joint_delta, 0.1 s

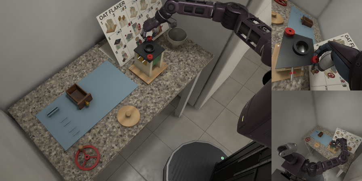R joints 71 48 -73 62 98 -54 -34, 613 -277 176, 0 1 -100, 77 63 0, 18, tips 7 23 104, 20 53 105, 5 54 105, -8 34 50, -18 34 45. Torso joints 794. Base. Camera 296 438 1001, 24 -44 -87, -87 -49 0

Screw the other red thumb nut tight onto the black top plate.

R501499500498500499500485t511528488i498487495m499486494r500501498l500501498 B500500500
